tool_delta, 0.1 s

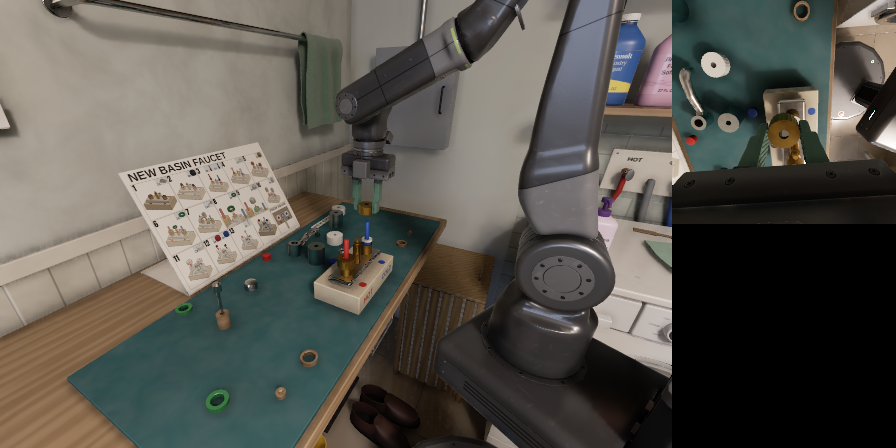R 70 263 667, 0 100 0, 87 0 -49, 35. Base. Camera 441, 0 42 91, 100 0 0

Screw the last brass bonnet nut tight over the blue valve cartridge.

R479513503499499488465 B500500500
